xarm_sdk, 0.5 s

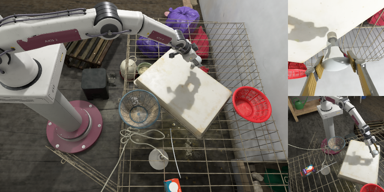R 883 217 748, 66 17 -73, -23 97 1, 60. Camera 494 -389 1510, 8 43 -90, 100 -1 8
arm.set_servo_cartesian([882.7, 217.4, 748.0, 179.0, 43.2, -167.2])
arm.set_gripper_position(352)

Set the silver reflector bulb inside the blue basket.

arm.set_servo_cartesian([815.5, 159.8, 783.1, 177.1, 43.0, -173.0])
arm.set_gripper_position(335)
